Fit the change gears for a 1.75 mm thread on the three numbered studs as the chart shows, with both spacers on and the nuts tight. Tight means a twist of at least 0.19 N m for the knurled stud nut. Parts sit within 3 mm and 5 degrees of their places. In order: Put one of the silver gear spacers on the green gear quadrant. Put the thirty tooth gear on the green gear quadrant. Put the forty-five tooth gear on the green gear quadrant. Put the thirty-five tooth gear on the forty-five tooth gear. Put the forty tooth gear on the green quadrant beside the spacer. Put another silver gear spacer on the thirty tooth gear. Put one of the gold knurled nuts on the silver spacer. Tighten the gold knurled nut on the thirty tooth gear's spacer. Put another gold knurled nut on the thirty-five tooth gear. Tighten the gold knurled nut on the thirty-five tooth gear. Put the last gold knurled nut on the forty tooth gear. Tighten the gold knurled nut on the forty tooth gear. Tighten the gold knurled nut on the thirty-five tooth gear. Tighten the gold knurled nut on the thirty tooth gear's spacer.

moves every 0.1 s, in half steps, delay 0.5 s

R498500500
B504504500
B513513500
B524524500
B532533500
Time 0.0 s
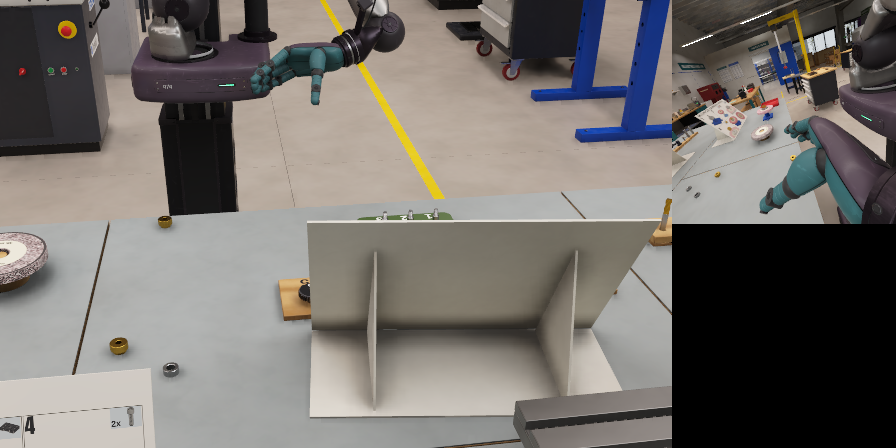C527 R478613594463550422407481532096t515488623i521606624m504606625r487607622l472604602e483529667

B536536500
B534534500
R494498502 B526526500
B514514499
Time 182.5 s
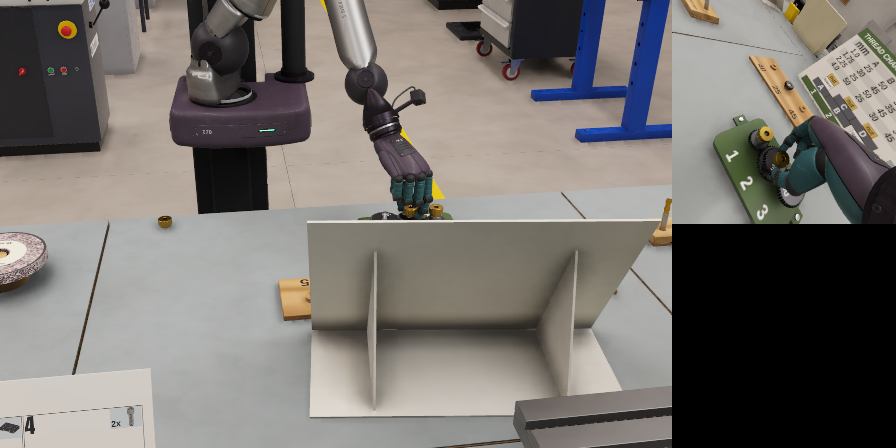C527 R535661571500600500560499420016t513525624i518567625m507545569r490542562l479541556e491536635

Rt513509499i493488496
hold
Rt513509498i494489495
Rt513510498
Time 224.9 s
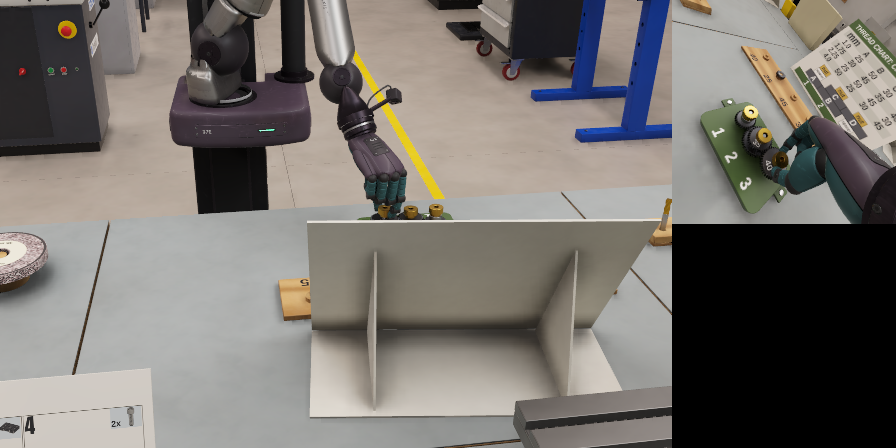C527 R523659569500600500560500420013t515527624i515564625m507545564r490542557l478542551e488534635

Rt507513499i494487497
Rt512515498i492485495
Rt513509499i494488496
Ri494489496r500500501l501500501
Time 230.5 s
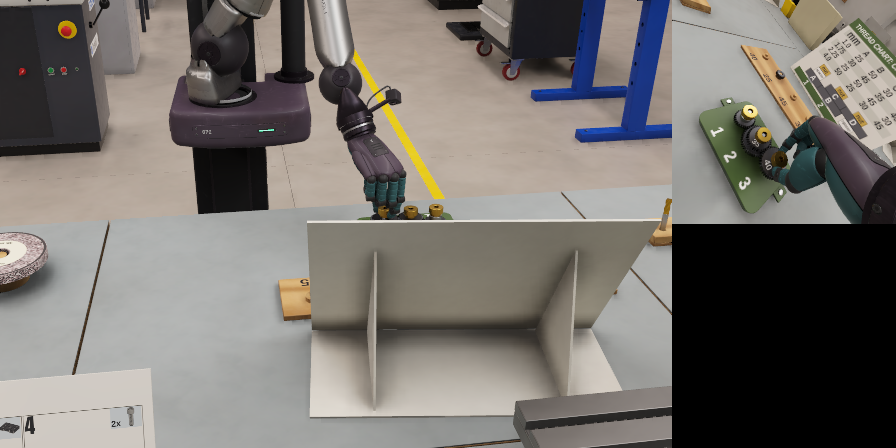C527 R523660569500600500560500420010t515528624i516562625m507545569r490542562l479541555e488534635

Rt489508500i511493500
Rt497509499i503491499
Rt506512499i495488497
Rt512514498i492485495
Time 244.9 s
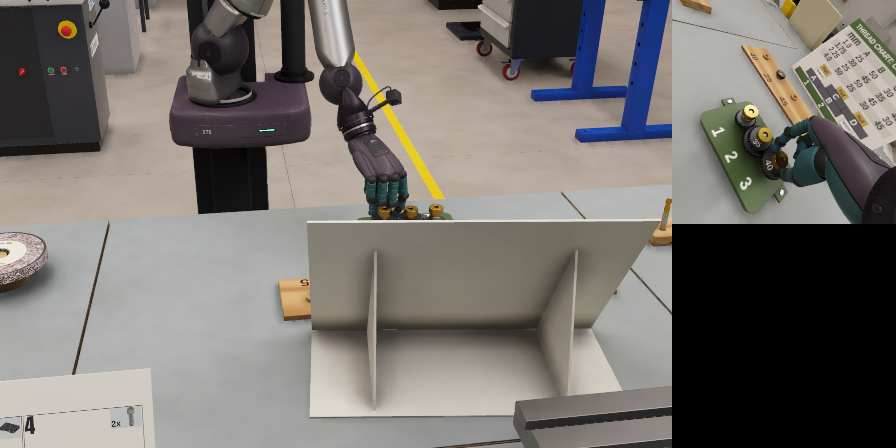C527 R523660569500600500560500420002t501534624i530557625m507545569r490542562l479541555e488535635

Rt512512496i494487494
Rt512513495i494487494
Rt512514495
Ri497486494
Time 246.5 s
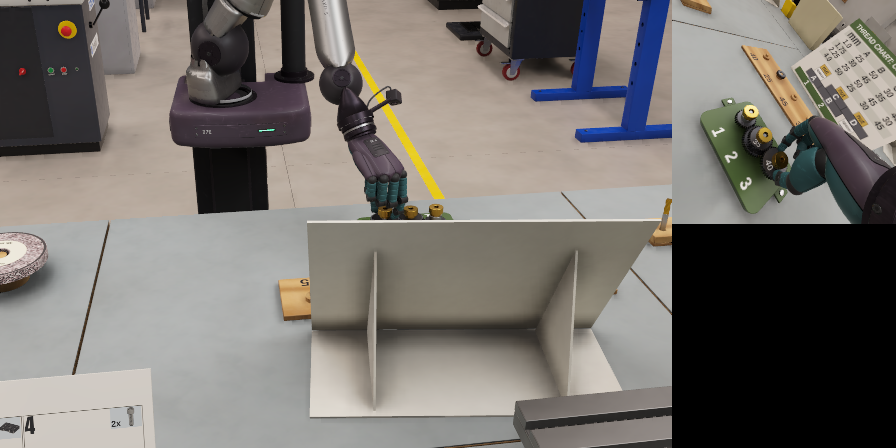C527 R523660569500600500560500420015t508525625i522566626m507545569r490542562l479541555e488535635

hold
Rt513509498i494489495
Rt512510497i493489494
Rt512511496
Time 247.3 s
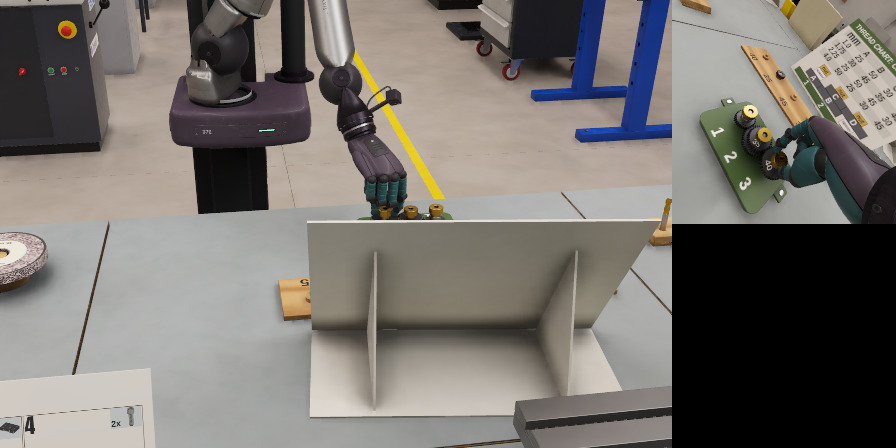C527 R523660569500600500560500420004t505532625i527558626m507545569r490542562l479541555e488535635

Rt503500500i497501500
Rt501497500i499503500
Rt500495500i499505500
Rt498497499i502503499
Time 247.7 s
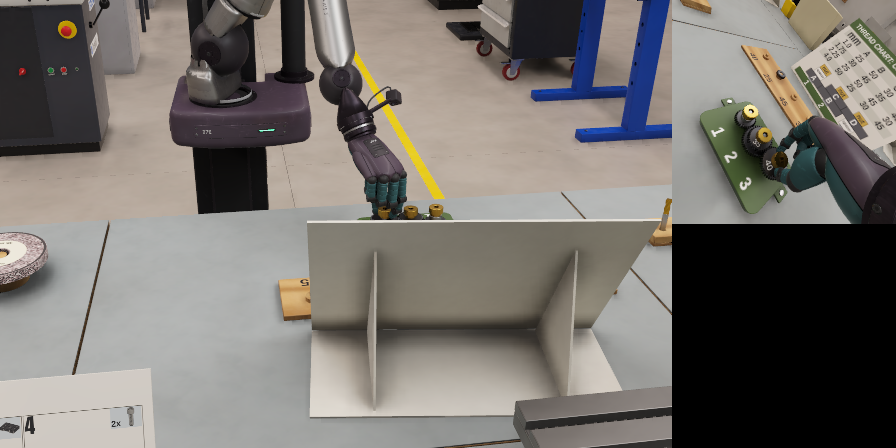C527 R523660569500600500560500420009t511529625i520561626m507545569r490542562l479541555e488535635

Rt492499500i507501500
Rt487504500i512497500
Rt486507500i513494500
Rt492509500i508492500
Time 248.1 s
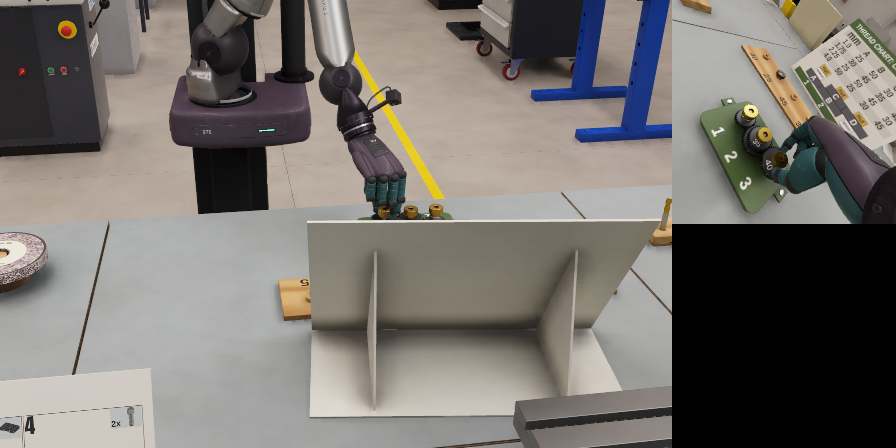C527 R523660569500600500560500420013t515526625i516564626m507545569r490542562l479541555e488535635

Rt501511499i500490498
Rt509514498i493486496
Rt512514498i492485495
Rt513508499i494488496
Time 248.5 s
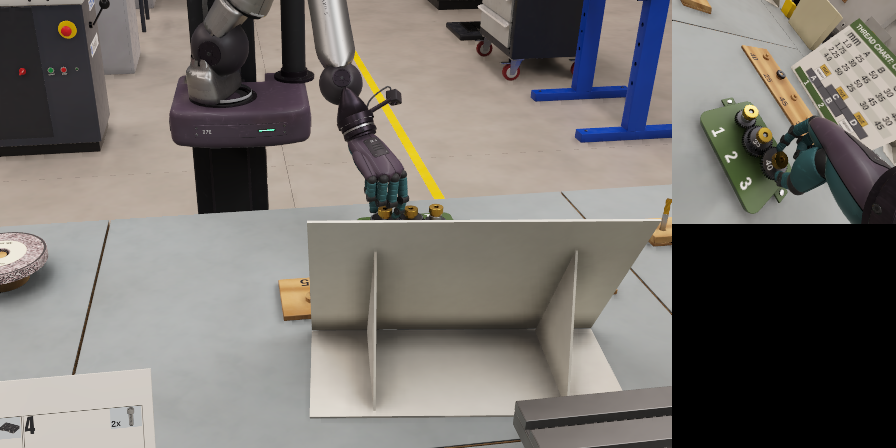C527 R523660569500600500560500420012t503527625i527564626m507545569r490542562l479541555e488535635

Rt513508499i494489496
R498500502t513509498i494489495
Rt513510497i493488494
Rt513511496
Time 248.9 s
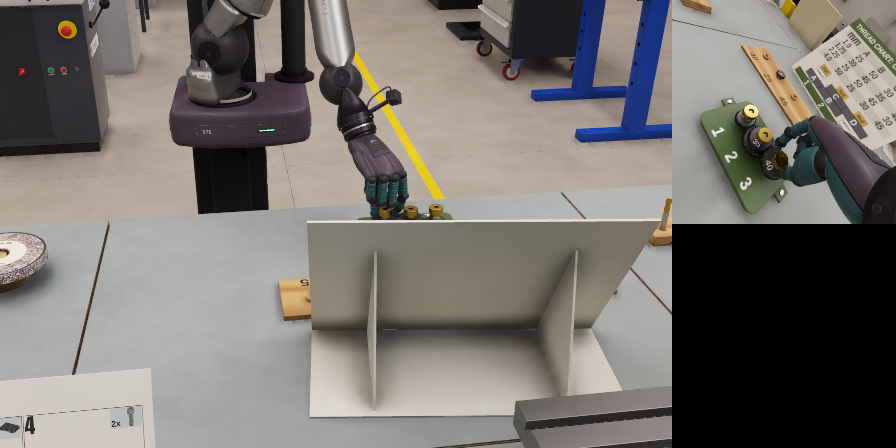C527 R523660569500600500560500420001t502535624i528557625m507545569r490542562l479541555e488535635

Rt513512496i494487495
Rt513514496
Ri496486495
Rt510516495
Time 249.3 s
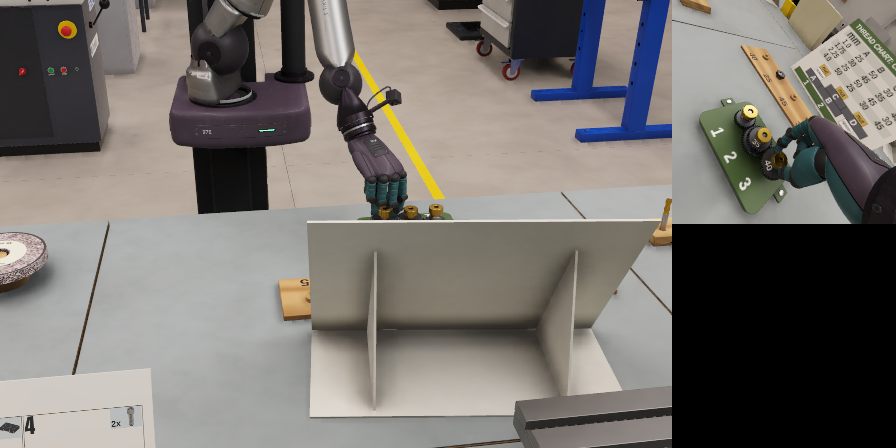C527 R523660569500600500560500420004t505533624i526559626m507545569r490542562l479541555e488535635

Rt503498499i498502499
Rt501496499i500505500
Rt499496500
Rt494498500i505502500
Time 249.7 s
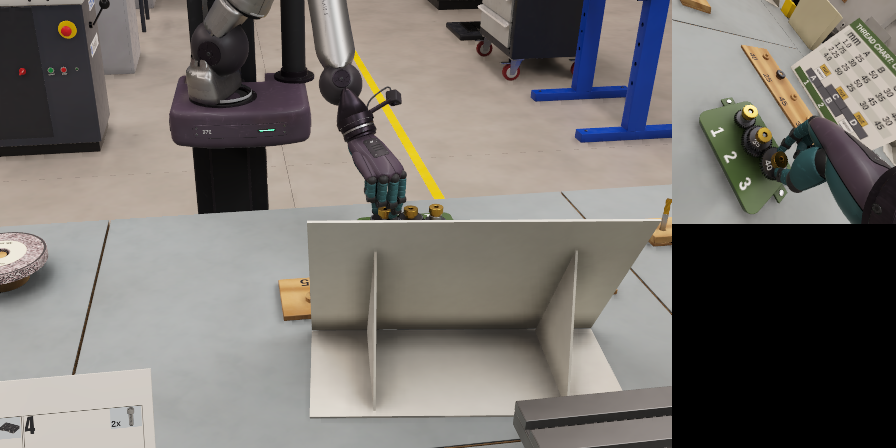C527 R523660569500600500560500420009t512529625i519562626m507545569r490542562l479541555e488535635

Rt489502500i511498500
Rt486506500i514494500
Rt489508500i510493500
Rt497509500i503491499
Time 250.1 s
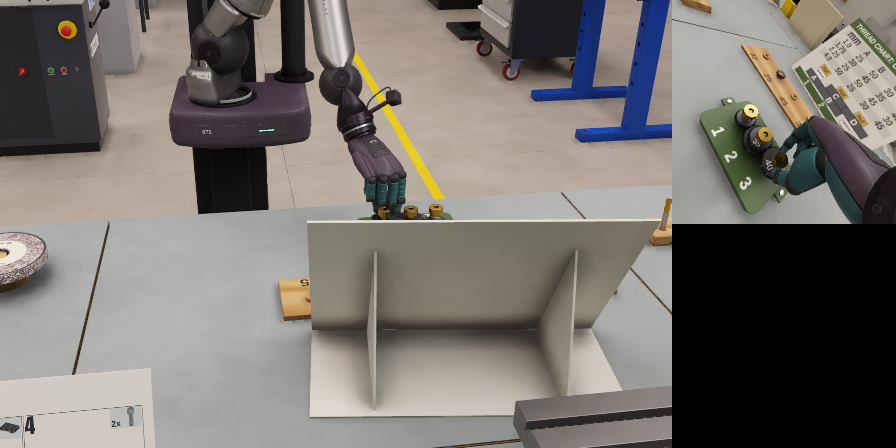C527 R523660569500600500560500420014t515526624i516565625m507545569r490542562l479541555e488535635

Rt506512499i495488497
Rt511515498i492485495
Rt513509499i493488496
Ri494489496
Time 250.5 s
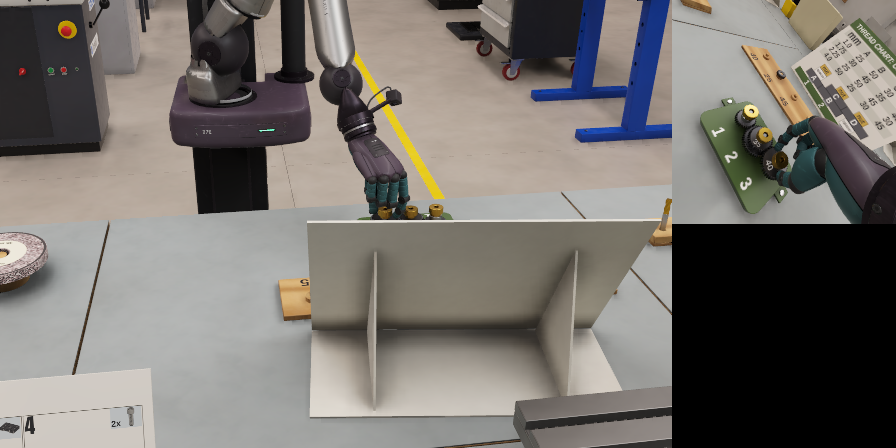C527 R523660569500600500560500420011t503528624i528563626m507545569r490542562l479541555e488535635

Rt513509498
Rt513510497i494488495
Rt512512496i493488494
Rt512513496
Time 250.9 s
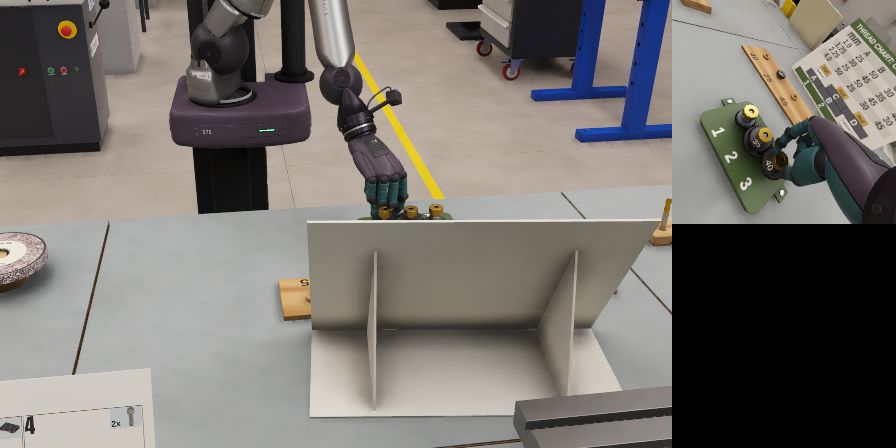C527 R523660569500600500560500420001t502535624i528557625m507545569r490542562l479541555e488535635

Rt512514495i495487494
Rt510516495i497486495
Rt509516495
Rt502500500i497501500
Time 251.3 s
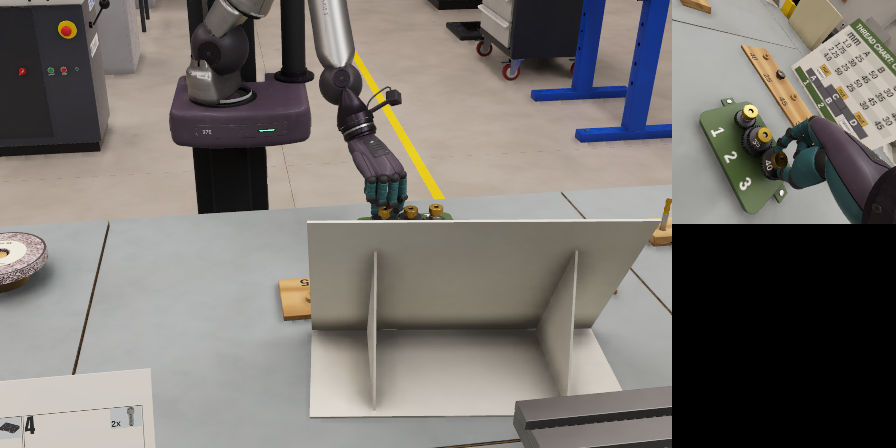C527 R523660569500600500560500420006t507531625i525559626m507545569r490542562l479541555e488535635

Rt501497500i499504500
Rt500496500i499505500
Rt497497499i503503499
Rt491500499i508500500
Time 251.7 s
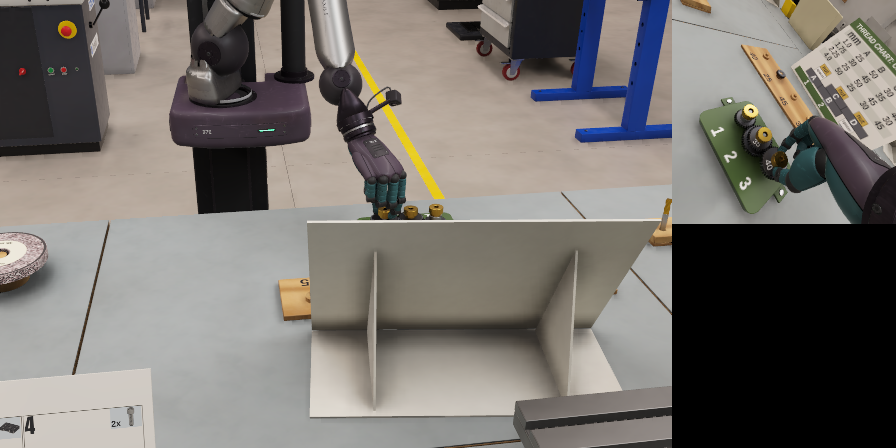C527 R523660569500600500560500420010t514528625i517562625m507545569r490542562l479541555e489535635

Rt486504500i513496500
Rt487507500i513493500
Rt494508500i507492500
Rt503511499i498489498
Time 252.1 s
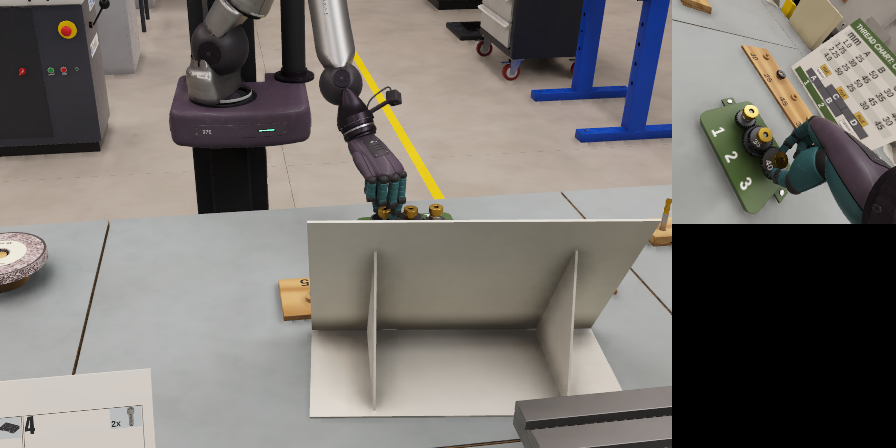C527 R523660569500600500560500420015t515525625i516566626m507545569r490542562l479541555e489535635

Rt510514498i492486496
Rt511514498i492485495
Rt513509499i494489496
hold
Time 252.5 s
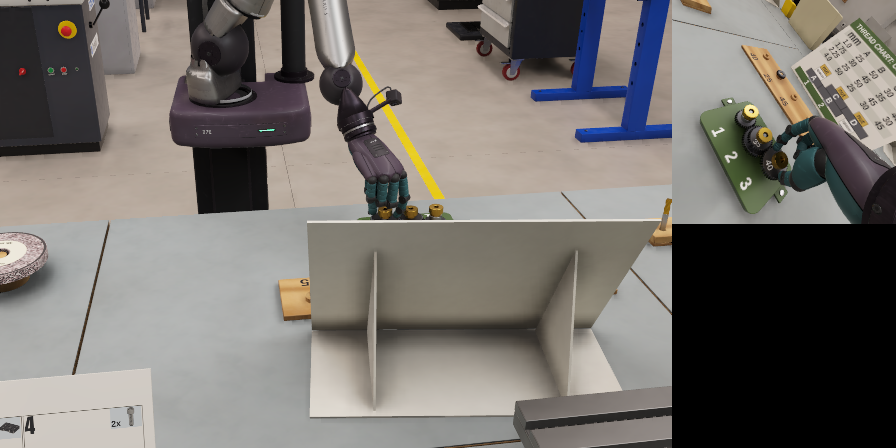C527 R523660569500600500560500420009t500529624i530562625m507545569r490542562l479541555e488535635

Rt513509498i493489495
Rt513510497i493488494
Rt513512496
Rt513513495i495487494
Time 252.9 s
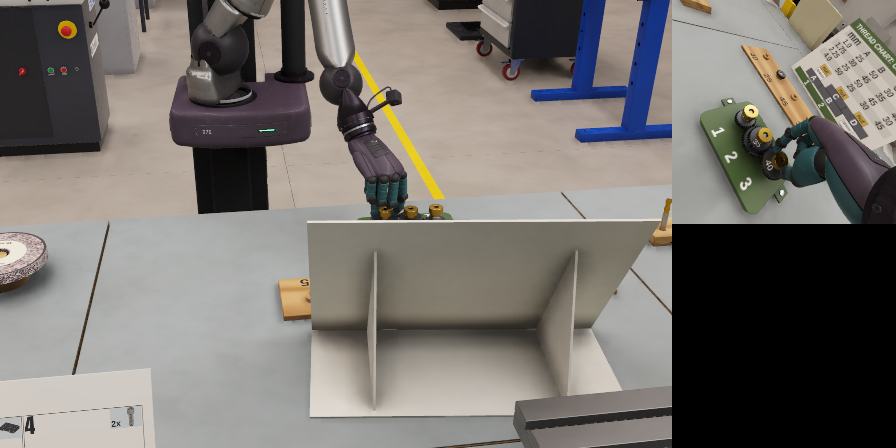C527 R523660569500600500560500420001t502534624i528557626m507545569r490542562l479541555e488535635

Rt512514495
Rt511515495i496485495
Ri499485495
Rt502498500i498502500
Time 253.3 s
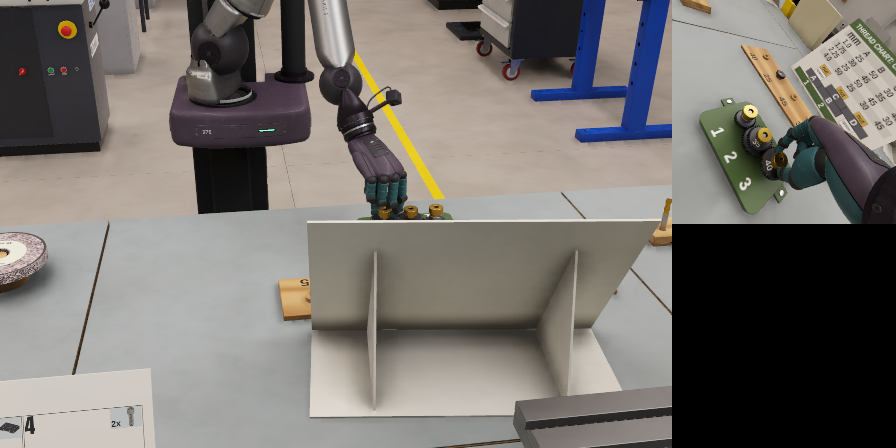C527 R523660569500600500560500420006t506531625i523560626m507545569r490542562l479541555e488535635

Rt500495500i500505500
Rt498496500i501505500
Rt493498500i506502500
Rt488503500i512498500
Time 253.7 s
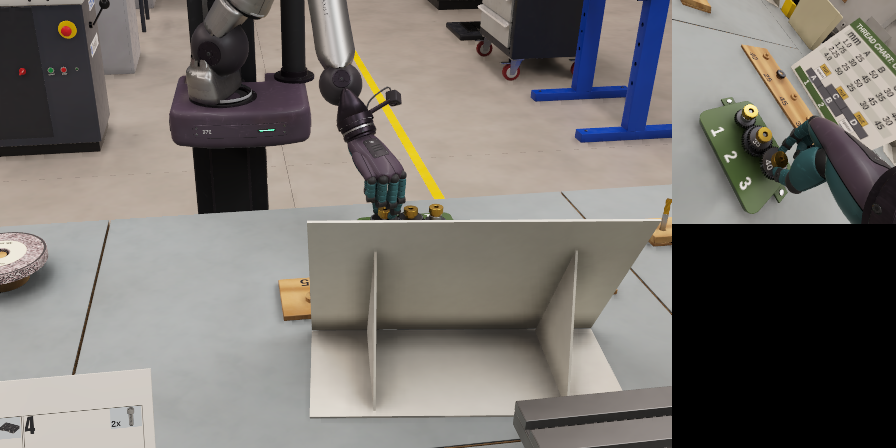C527 R523660569500600500560500420010t514528624i516562626m507545569r490542562l479541555e489535635

Rt486507500i514494500
Rt490508500i509492500
Rt499510499i501490498
Rt507513499i494487497
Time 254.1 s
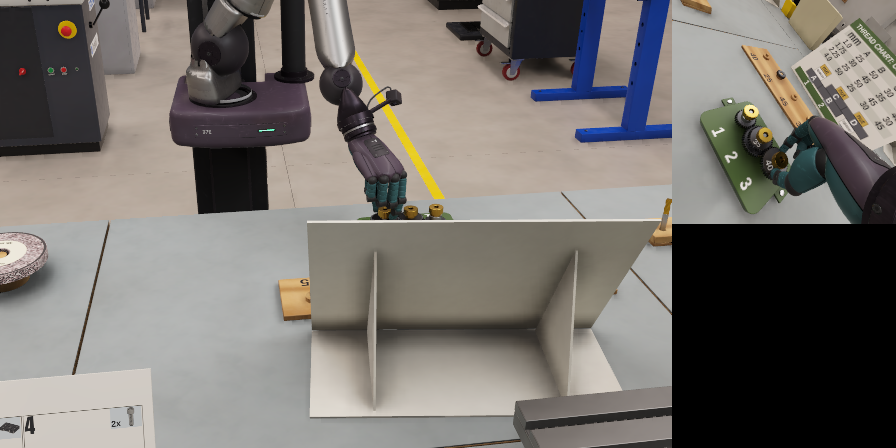C527 R523660569500600500560500420016t514524624i516567626m507545569r490542562l479541555e489535635

Rt512515498i492485495
Rt513509499i494489496
Ri494489496
Rt513509498i494489495
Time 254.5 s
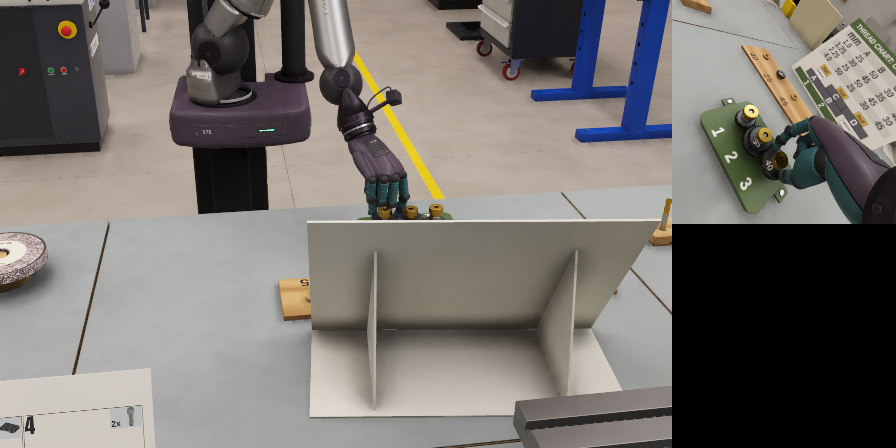C527 R523660569500600500560500420007t500531625i531560626m507545569r490542562l479541555e488535635

Rt513510497i494488494
Rt513512496i494488494
Ri494487494
Rt512514495
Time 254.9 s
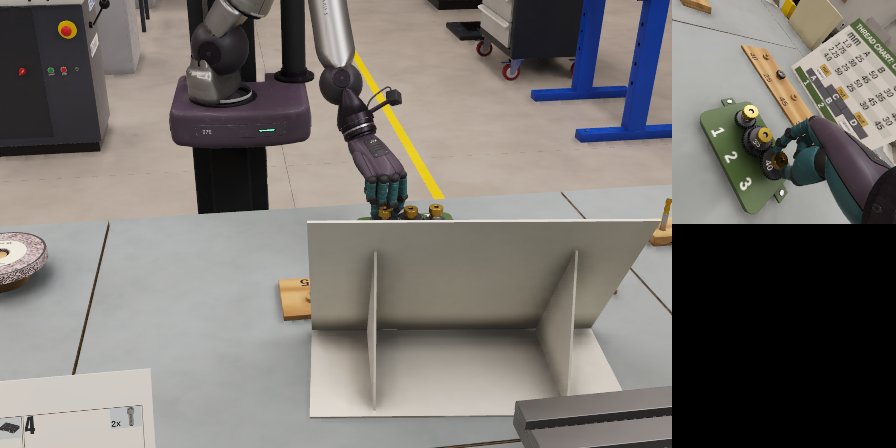C527 R523660569500600500560500420002t503534624i528558626m507545569r490542562l479541555e488535635

Ri496486495
Rt509516495
Rt503499500i497501500
Rt501496500i499504500
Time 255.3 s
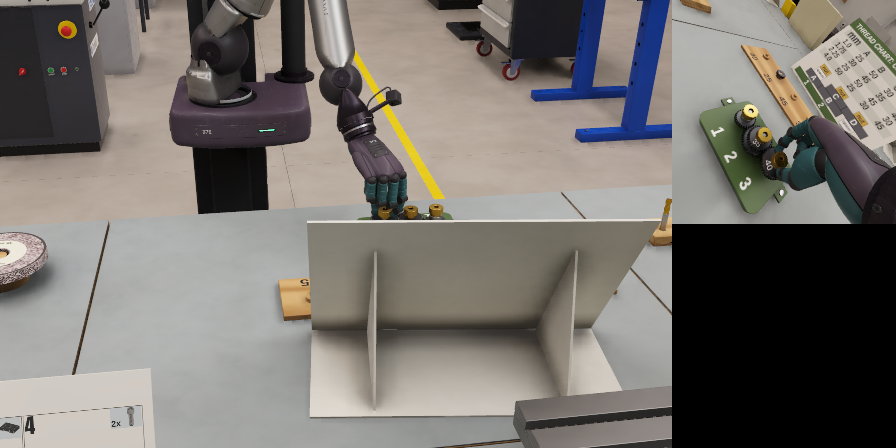C527 R523660569500600500560500420008t509530625i522561625m507545569r490542562l479541555e488535635

Rt500496500i500505500
Rt496498500i504503500
Rt490501500i509500500
Rt486505500i513495500
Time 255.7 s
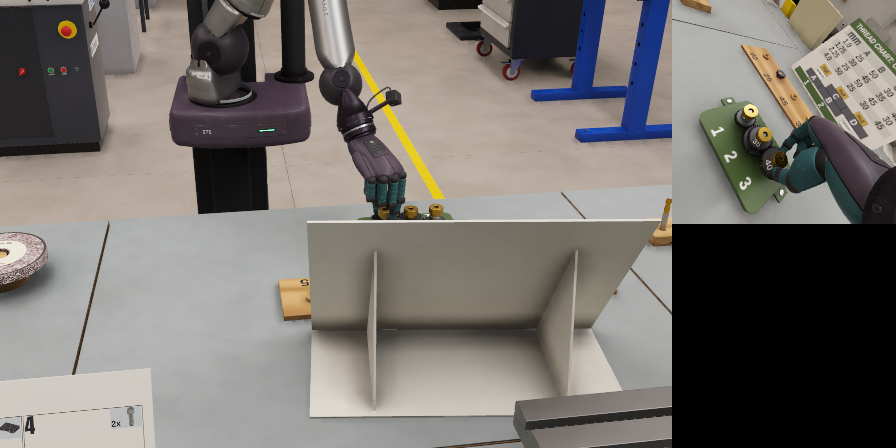C527 R523660569500600500560500420010t515528625i516562625m507545569r490542562l479541555e489535635

Rt487507500i512493500
Rt495509499i505492499
Rt505512499i497488498
Rt511515498i492485496
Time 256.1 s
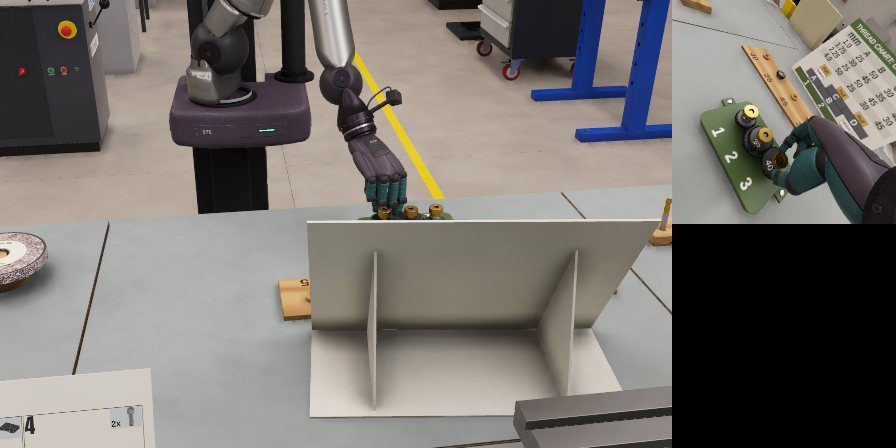C527 R523660569500600500560500420016t513524625i518567626m507545569r490542562l479541555e488535635

Rt514509499i493488496
R498500502
Rt513509498i494489495
Rt513510498
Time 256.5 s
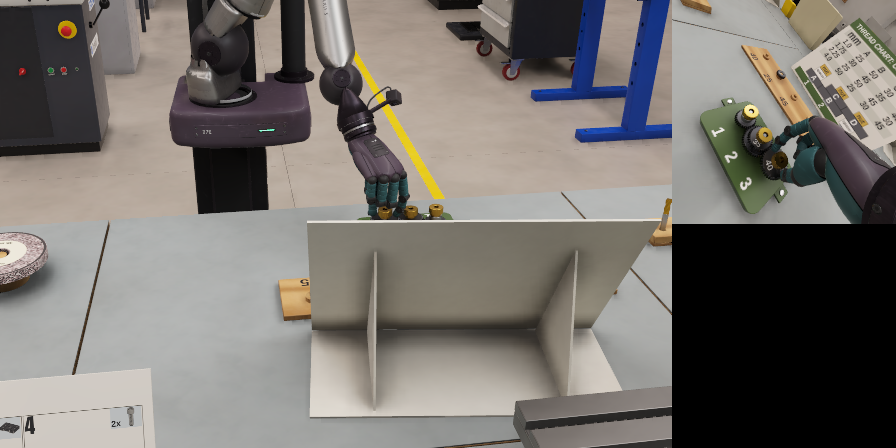C527 R523660569500600500560500420004t500532624i530559625m507545569r490542562l479541555e488535635

Rt513511496i494488494
Rt513512496i494487494
Rt513513495i494487494
Rt512515495
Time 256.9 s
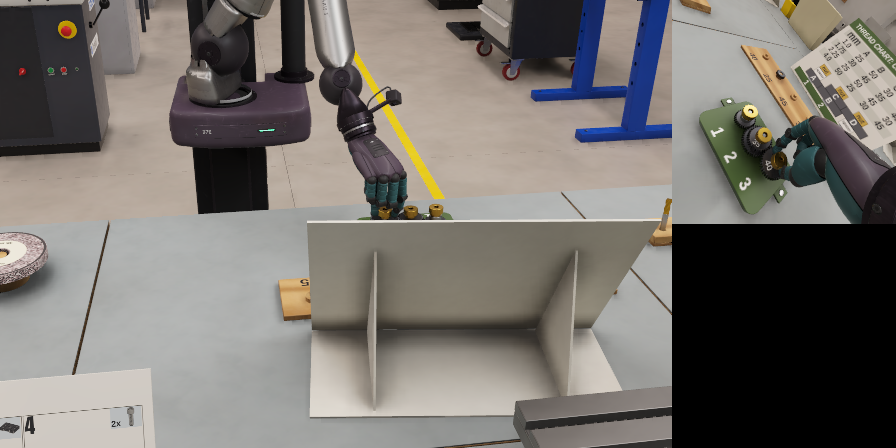C527 R523660569500600500560500420003t504533625i527558626m507545569r490542562l479541555e488535635

Ri497485495
Rt504500500i497501500
Rt502497500i498503500
Rt501495500i500505500
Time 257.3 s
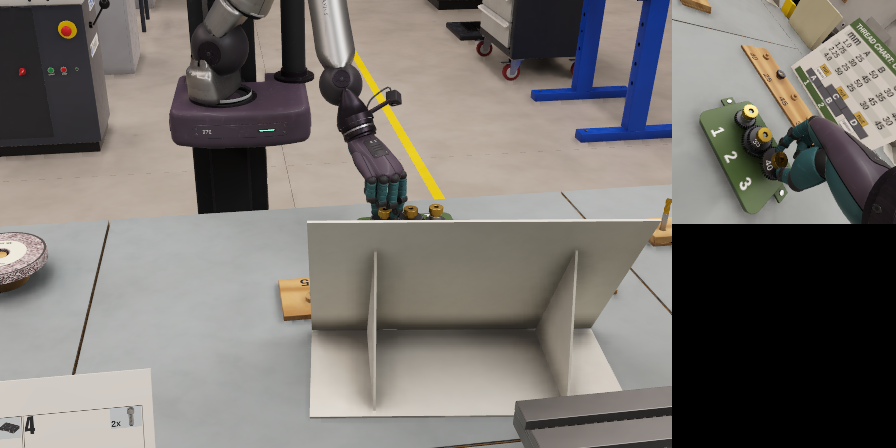C527 R523660569500600500560500420008t509530624i522561626m507545569r490542562l479541555e489535635

Rt498497500i502503500
Rt492499500i507501500
Rt487504500i512496500
Rt486507500i513493500
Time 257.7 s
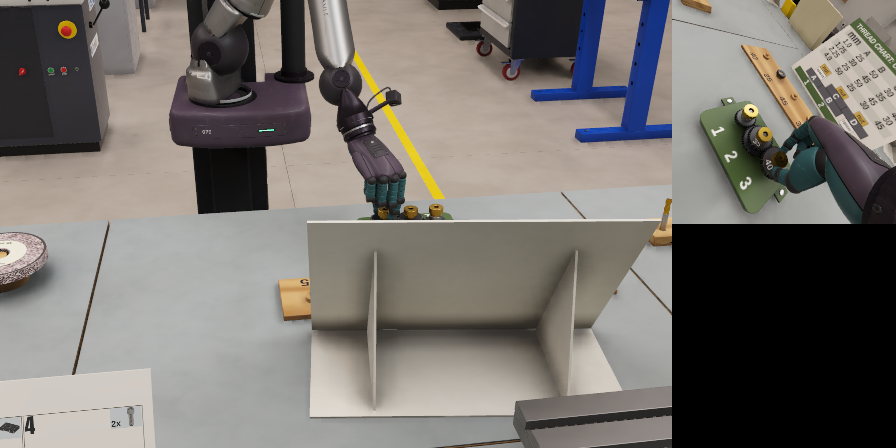C527 R523660569500600500560500420011t514528625i515563626m507545569r490542562l479541555e489535635

Rt492508499i508492499
Rt501511499i500490498
Rt509514498i494487496
Rt511514498i492485495
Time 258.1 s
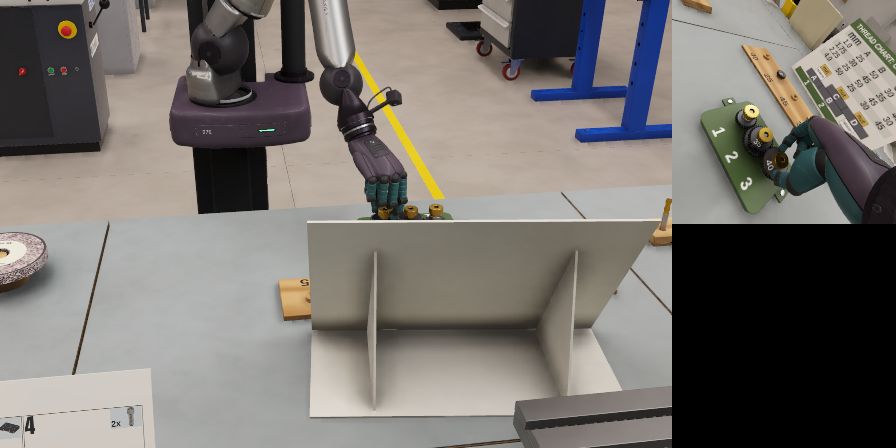C527 R523660569500600500560500420016t510524625i520566626m507545569r490542562l479541555e489535635

Rt513509499i494489496
Ri494489496
Rt514509498i494489495
Ri493488495
